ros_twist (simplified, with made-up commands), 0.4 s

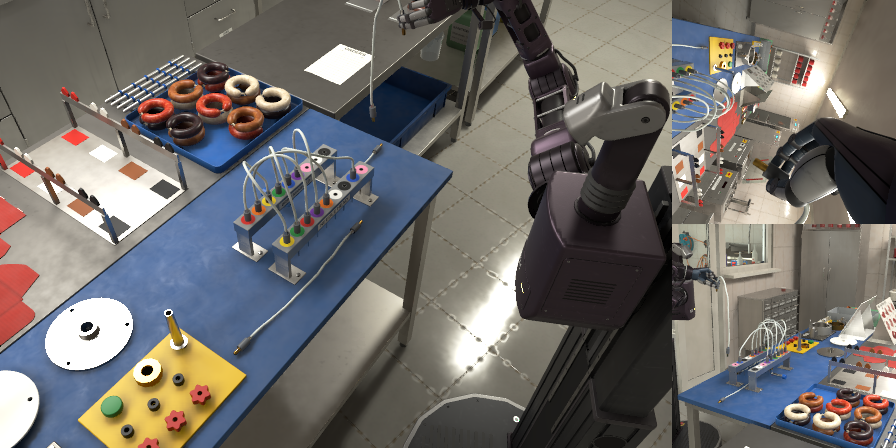R 385 -448 492, 88 -21 -43, 31 93 18, 11, tips 13 26 104, 20 49 105, 5 50 105, -8 36 47, -18 35 43. Base. Camera 339 680 1077, 11 -67 -73, -99 -17 0

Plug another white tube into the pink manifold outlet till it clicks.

twist: {linear: {x: 0.001, y: 0.000, z: 0.000}, angular: {x: 0.00, y: 0.00, z: 0.00}}
gripper: {position: 0.000}
thumb: {thumb_x: 0.000, thumb_y: 0.000, thumb_z: 0.000}
index: {index_x: 0.000, index_y: 0.000, index_z: 0.000}
middle: {middle_x: 0.000, middle_y: 0.000, middle_z: 0.000}
ring: {ring_x: 0.000, ring_y: 0.000, ring_z: 0.000}
little: {little_x: 0.000, little_y: 0.000, little_z: 0.000}
cmd_vel: {linear: {x: -0.049, y: -0.261}, angular: {z: 0.273}}
